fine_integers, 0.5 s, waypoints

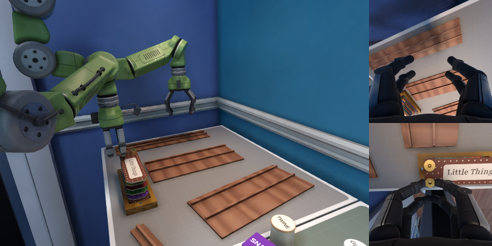R 235 83 94, 0 0 -100, 4 -100 0, 14, tips 18 -16 146, 18 15 146, -18 6 142, -18 -6 142. L 515 288 140, 0 0 -100, 94 -35 0, 67, tips 18 42 147, 18 -42 146, -18 -42 147, -18 42 147. Base. Camera 241 -589 386, 30 90 -31, 94 -33 -5
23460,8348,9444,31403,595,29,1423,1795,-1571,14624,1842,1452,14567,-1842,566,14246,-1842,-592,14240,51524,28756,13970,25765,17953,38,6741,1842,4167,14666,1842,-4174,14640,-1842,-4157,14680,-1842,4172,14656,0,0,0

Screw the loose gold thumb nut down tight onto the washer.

24186,9765,9354,28265,-13676,109,0,1839,-564,14243,1842,162,14080,-1842,180,14104,-1842,-205,14097,51525,28734,13962,25767,17954,41,6761,1862,4141,14661,1842,-4159,14640,-1842,-4176,14696,-1842,4194,14601,0,2,0
